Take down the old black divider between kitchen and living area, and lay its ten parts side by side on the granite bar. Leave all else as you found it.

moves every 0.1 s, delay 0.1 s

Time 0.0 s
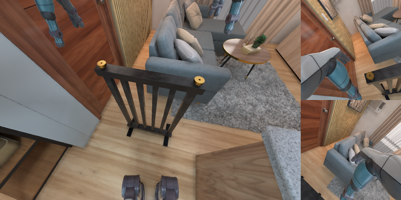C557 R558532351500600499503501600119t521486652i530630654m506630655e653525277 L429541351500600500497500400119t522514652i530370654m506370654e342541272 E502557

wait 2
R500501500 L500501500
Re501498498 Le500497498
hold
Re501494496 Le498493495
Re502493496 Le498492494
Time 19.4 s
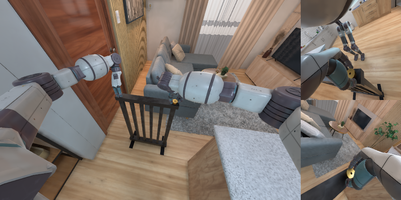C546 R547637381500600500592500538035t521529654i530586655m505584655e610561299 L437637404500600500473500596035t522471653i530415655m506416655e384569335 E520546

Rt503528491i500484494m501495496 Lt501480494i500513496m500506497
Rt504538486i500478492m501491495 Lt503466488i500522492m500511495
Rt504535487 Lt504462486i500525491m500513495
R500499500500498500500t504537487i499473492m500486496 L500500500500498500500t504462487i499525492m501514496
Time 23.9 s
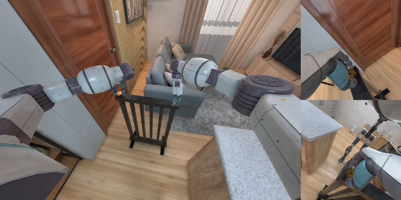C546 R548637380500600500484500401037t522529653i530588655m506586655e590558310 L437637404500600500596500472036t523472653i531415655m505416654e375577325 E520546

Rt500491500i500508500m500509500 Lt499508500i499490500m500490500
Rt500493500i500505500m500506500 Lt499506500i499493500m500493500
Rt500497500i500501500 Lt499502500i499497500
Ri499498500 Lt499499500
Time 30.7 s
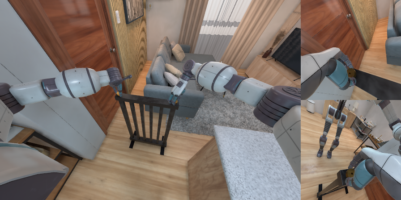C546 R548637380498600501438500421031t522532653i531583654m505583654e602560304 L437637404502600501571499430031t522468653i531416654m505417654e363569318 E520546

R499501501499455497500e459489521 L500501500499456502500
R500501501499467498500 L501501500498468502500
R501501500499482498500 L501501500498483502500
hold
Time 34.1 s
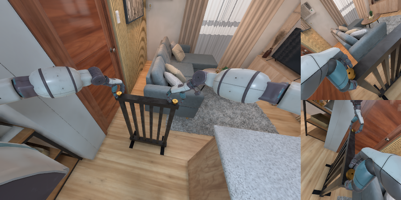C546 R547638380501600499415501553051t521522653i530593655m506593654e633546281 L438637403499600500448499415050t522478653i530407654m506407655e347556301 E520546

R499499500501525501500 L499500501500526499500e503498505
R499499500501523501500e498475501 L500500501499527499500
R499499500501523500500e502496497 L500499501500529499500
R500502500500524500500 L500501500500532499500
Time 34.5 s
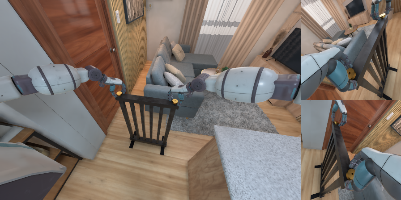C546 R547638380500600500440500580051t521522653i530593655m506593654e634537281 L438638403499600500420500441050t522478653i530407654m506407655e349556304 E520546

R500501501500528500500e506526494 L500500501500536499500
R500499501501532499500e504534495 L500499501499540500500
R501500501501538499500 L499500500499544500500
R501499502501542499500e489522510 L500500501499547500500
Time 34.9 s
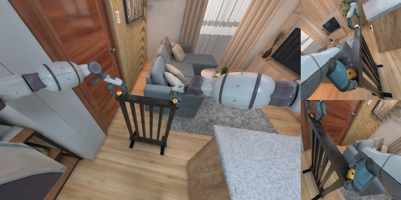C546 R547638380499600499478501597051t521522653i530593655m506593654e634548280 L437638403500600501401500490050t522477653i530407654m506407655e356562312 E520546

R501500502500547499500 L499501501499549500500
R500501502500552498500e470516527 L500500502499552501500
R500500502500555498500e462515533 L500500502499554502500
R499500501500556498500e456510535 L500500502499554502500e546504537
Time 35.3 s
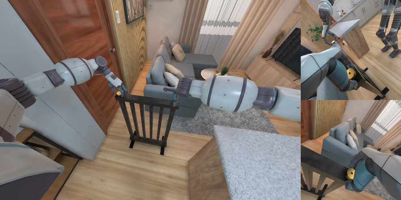C546 R547638381498600500545501589051t521522653i530593655m506593654e624555289 L437637403502600501419501558050t522477653i530407654m506407655e372568326 E520546

R500501499499550498500t500501500i500499500e457508532 L500501501499548502500t500499500m500501500
R500499500499539498500t501507500i500496500m500499500 L500498501500538502500t500494499i500503499m500503499
R500500498499525498500t500502500i500499500 L500499499500525503500t500499500i500501500m500502500
R500500498499512498500t500504500i500496500m500496500 Lt500496500i500504500m500505500
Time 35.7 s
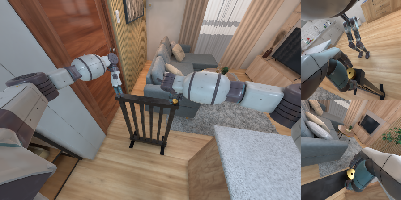C546 R547638381498600501590501544046t522525653i530591655m506593654e612559298 L437638403502600501468500595046t522475653i530408654m506409654e383568334 E520546

Rt500505500i500494500m500493500 L500499500499503502500t500495500i500506500m500507500
Rt500508500i500491500m500490500 Lt500491500i500510500m500510500
R500501500t500510500i500490500m500489500 Lt500490500i500511500m500505500
Rt500506499i500495499m500500499 Lt499500500i500503500m500501500
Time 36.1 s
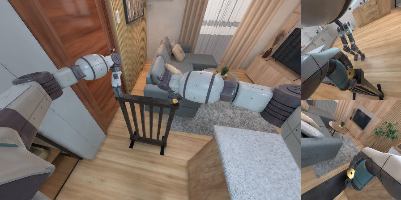C546 R547637380500600501592500538035t522530653i530586655m506585654e610559299 L437637404500600500473500596035t522470653i530415654m506416655e385568335 E520546

Rt502518495i500488496m500498498 Lt501485497i500507498m500505498
Rt503531489i500481493m500495496 Lt503471491i500516495m500510496
Rt503528491i500481494 Lt504462487i500522493m500513495
Rt503530491i499478494m500490498 Lt504464487i499522492
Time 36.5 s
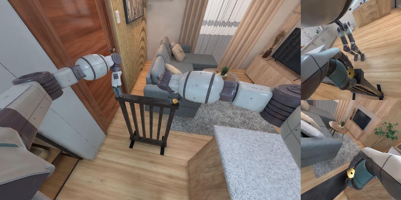C546 R547637380500600500592500539032t522533652i530585654m506584653e610559299 L437637403500600500473500596032t522468653i530416654m505416654e385568335 E520546

R500500500500494500500 L500500500500494500500t504463487i499525492m501516495
R500500500500483500500e512490494 L500500500500484500500
R500500499500469500500t503531490i499476493m501491497 L501500499501470500500t504463486
R499500499500456500500t503535487i500474491m501490496e534482478 L500500499501457500500t504462486e468498478
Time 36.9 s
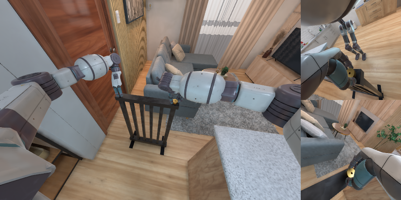C546 R547637381500600500588500548031t522532653i530585655m505583654e612557298 L437637403499600499464500593031t522468653i530416654m505417655e383568334 E520546

R499500498500447501500t503536487i500473491m501489496 L500500499500449499500
R499500498500444501500e540483468 L501500499500446499500
R500500498500445501500 L501500499500446499500
R499500499500448502500e528483475 L501500499500447499500e457484461
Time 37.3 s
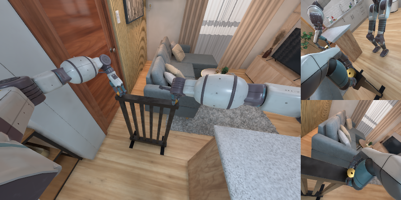C546 R547638380502600500527500596031t521533653i531584655m505584654e630549285 L437637403498600499409498541031t522469653i530417654m505418655e365566320 E520546

R499501499500453502500 L501500500501450498500
R500501499500459502500 L501501500501454498500
R500501500499465502500e504480496 L501501500501459498500
R500501501499471502500 L501501500501463499500
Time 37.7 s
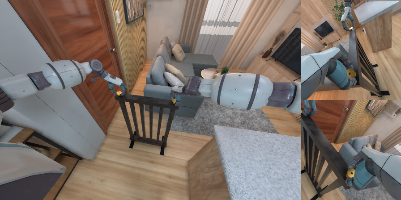C546 R547637380501600500470500595031t521532653i531583654m505584654e634543280 L437637403499600499402499481031t522469653i530417654m505418655e354561310 E520546

R500501501500474501500 L501501500501466499500
R500501500500476501500 L501501499501469500500
R500501501499477501500 L502501499500471500500
R500501501499476501500 L502501500500473500500
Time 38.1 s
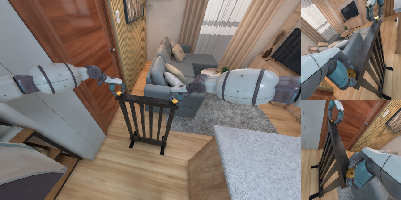C546 R547637380501600501433500574031t521532653i531583654m505583654e634540281 L437637403499600499426499432031t521469653i530417654m505418655e348556302 E520546

R500501501499472501500t506537486 L501501501501472500500
R500501500500468500500 L501501500501471500500
R500501500500464500500e487541508 L501501500500468500500e502501503
R500501500499459500500 L501502501500465500500
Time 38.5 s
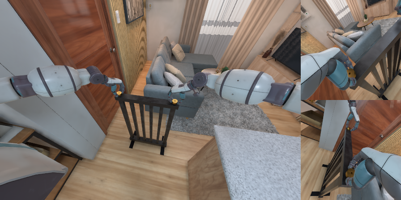C546 R547637380500600501409500541030t522533653i531584655m505583654e632554281 L437637403500600500459500409031t521468653i530417654m505418655e347555302 E520546

R500501501498453500500 L501502502500460501500
R500502501499448500500e457513535 L500502501500454501500
R500502501499445500500 L500502501500450501500
R500502502499444499500e444499540 L500502502499447502500e532524533
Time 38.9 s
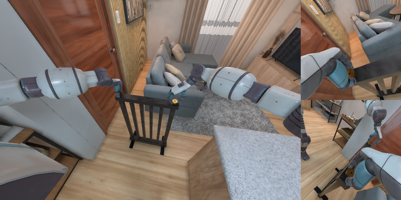C546 R547637380499600501401499484030t523533653i532584655m505583654e622562290 L438637404501600500509500400031t521468653i530417654m505418655e351559306 E520546

R499502501499444498500e441491540 L500502502499446502500
R500502502499444498500e442486535 L500502502499446502500
R500502502499448498500 L500502501499450502500
R500502501499458498500 L500502500498459502500
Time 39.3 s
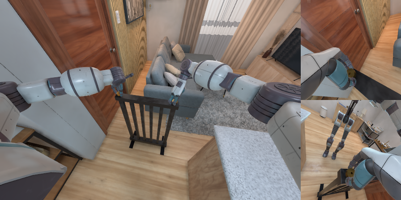C546 R548637380498600501451500413030t523533653i532584655m505583654e596559307 L438637404502600501581499441031t521469653i530417654m505418655e368571322 E520546

R500501500499471497500e476493512 L500502500498472502500
R500501500499486497500 L500502500499486502500
R500502500500495498500
Rt503536487
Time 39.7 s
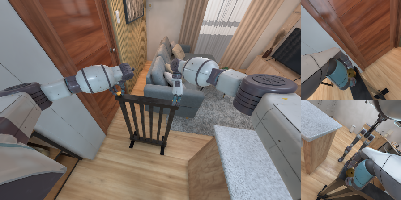C546 R548637380499600500483500401030t523533653i532584655m505583654e590557310 L437637404500600500596500471031t521469653i530417654m505418655e374575326 E520546

hold
Rt502522494i498484496m501493498 Lt503476493i499514496m501509497
Rt500504499i500497499m500499499 Lt500496499i500503499m500502499
Rt500499500i500501500m500501500 Lt500501500i500499500m500499500
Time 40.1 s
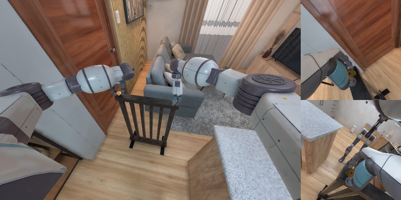C546 R548637380500600500484500401031t523532653i531584655m506583654e590556310 L437637404500600500596500472032t521469653i530417654m505418655e375575326 E520546

hold
Ri500501500m500501500 Lt500499500i500499500m500499500
Rt501500500i500501500m500501500 Lt500500499i500499500m500499500
Rt501497500i500504500m500504500 Lt500503500i500496500m500496500
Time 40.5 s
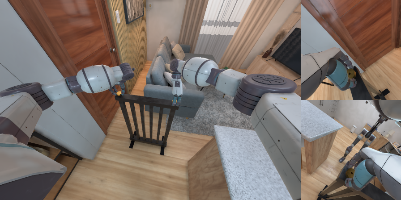C546 R548637380500600500484500401035t522530653i532586655m505585654e590557310 L437637404500600500596500472036t521472653i530415654m505416655e375575326 E520546

R500500500t500492500i499508500m500509501 Lt500506500i500491500m500491500
Rt499490500m500509501 Lt500508500i499490500m501490500
Rt499495500i499504500m500505500 Lt500504500i499494500m501494500
Rt499499500 Li500499500
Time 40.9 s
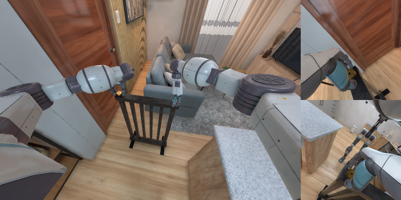C546 R548637380500600500484500401048t523524653i531593655m505593654e590556310 L437637404500600500596500472048t521477653i530407654m505408655e375575326 E520546

Lt500499500
R500501500500504500500i499499500 L500500500500504500500
R500501500500515500500 L501500500500514500500i500501500
R500500499500528500500e518505491 L501500500500527499500e479486487
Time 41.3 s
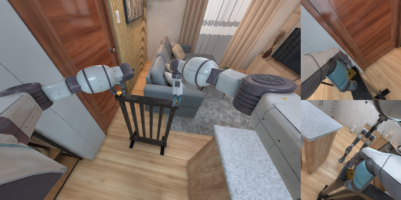C546 R548637380500600500482500402051t522522653i530594655m505594654e590557309 L437637404500600500595500470051t521478653i530406654m506406655e374575325 E520546

R501500499500542500500 L500500499500540499500
R501499499500551501500e546506476 L500499498501550499500
R501500498500556501500 L500500497501554499500
R500498498501556501500e558503463 L500499498501554498500e462472465
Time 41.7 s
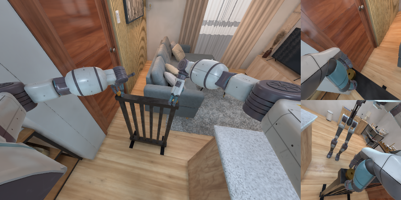C546 R548638380501600500434501425050t522522653i530593655m505594654e602559304 L438638404499600499568500426051t521478653i530407654m506406655e363569318 E520546

R499498499501556502500e557498460 L500498498501553498500
R499499500502554502500 L499499499501550498500
R499500499501550502500e543490465 L499500499500545498500
R499499499502545502500 L499499501500539497500
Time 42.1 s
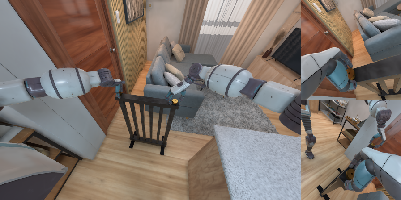C546 R547638380502600499400502504050t522523653i530593655m505594654e627557286 L438638403498600499490499400051t521478653i530407654m506406655e349557304 E520546

R499499500502540502500e525476479 L499499501501534497500
R499501499501535502500 L498500500500530498500
R499499500501531501500e509467493 L499499500500528498500
R499499500501527501500 L499500500500527498500
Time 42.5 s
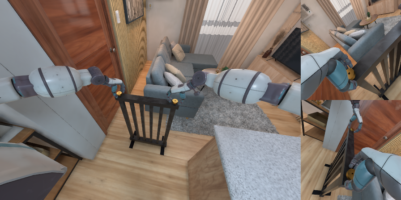C546 R547638380501600499417501556050t522523653i530593655m505594654e634546281 L438637403499600500446499416051t521478653i530407654m506406655e347555302 E520546

R498499500502524501500 L499500501500526499500
R499500499501523500500 L499501501500527499500
R499499500501523500500 L500500501499530499500
R500500501500525500500e502506498 L499500500499532499500
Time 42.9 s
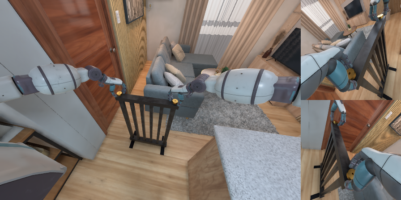C546 R547638380500600500442500581050t522523653i530593655m505594654e633536281 L437638403500600501418500443051t521478653i530407654m506406655e349557304 E520546

R500501500500529500500e504523496 L500499500500537500500
R501501501501534499500 L500500500500541500500e522513526
R500499502501539499500 L501499501499545500500
R500499502501544499500e486520513 L499500501499548500500
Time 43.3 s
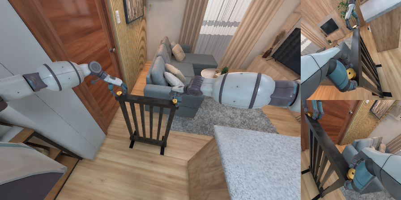C546 R547638380499600500482500598050t522523653i530593655m505594654e633545281 L437638403500600501400500494051t521478653i530407654m506406655e357562313 E520546

R500500502500549499500e477517521 L499500502499551500500
R499500501500553499500 L499500502499553501500
R500501501500555498500e461517533 L500500502499554502500
R500502500500555498500i500499500e455511535 L501501501499553502500t500499500m500502500e544503535
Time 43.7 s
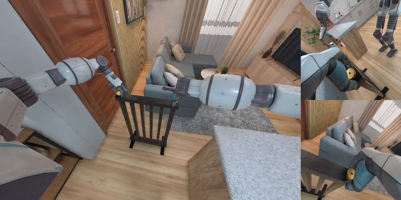C546 R547638381498600500542501591050t522523653i530593655m505594654e627551287 L437638403501600501416500555051t521478653i530407654m506406655e369567324 E520546

R500500500499547498500t500501500i500498499e459505530 L501499501499545502500t500498500i500501500m500501500
R500499500499536498500t500508499i500494499m501498500 L500497501499535502500t501491499i500505499m500503499
R500500499498521498500t500502500i500497500 L500499499499521502500t500498500i500502500m500502500
Rt500504500i500496500m500495500 Lt500497500i500504500m500506500
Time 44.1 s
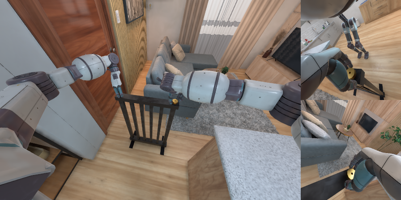C546 R547638381499600501591501541044t522526653i530589654m506593654e611556299 L437638403501600500470501595044t522473653i530410654m506408654e384567335 E520546

R500500499499501498500t500504501i500494501m500493501 Lt500496501i500506501m500508501
Rt500508500i500491500m500490500 L499500500t500492500i500509500m500511500
Rt499510500i500498500m500489500 Lt500490500i500510500m500505500
Rt500509498i500494498m500499499 Lt500497499i500503499m500502499
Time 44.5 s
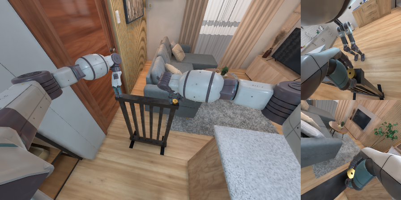C546 R547638381500600500592500538036t522529653i530585655m506586655e610556300 L437637404500600500473500596035t522471654i530414655m506416655e384567335 E520546

Rt502521494i500487496m500498498 Lt502482495i499511497m500506497
Rt502526492i500483495m500496497 L500501500t503468489i499520493m500511495
R500500500t502524493m500494497 Lt504461486i499525492m500513495
R500499500500499500500t502526492i499480494m501491497
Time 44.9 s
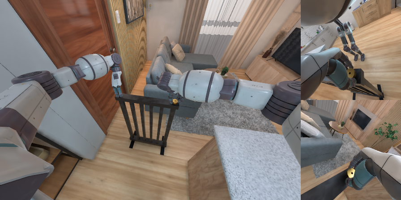C546 R547638381500600500592500538032t522532653i530585654m505585654e609556300 L437637403500600500473500596032t521468653i530416654m506417654e385567335 E520546

R500499500500491500500 L500500500500491500500i499526491m501514495
R500499499500480500500e516489491 L500500500500480500500
R500499499500465501500t503529490i499477493m500490497 L500500499500466500500
R499499499500452501500t503533489i499475492m500489497e537481475 L500500498500454500500e465498475
